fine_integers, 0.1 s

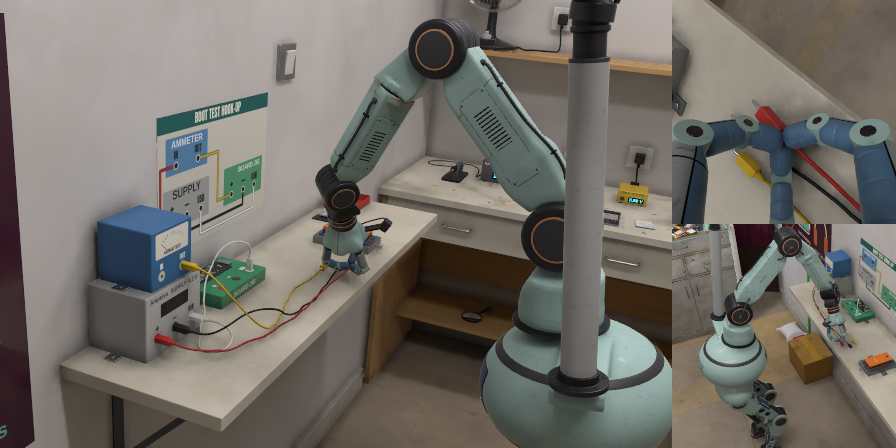R 415 -166 23, 1 -49 -87, -3 87 -49, 3, tips 0 -10 130, 9 3 132, -8 2 132. Base. Camera -105 1250 644, 35 -88 -33, -92 -39 7
41467,-16604,2309,-454,30321,-7996,254,0,-988,12953,884,312,13182,-828,218,13231,0,0,0

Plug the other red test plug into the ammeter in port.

40932,-15777,4309,-718,30273,-7984,0,0,-841,12954,165,110,12743,72,-82,12731,-7,0,2
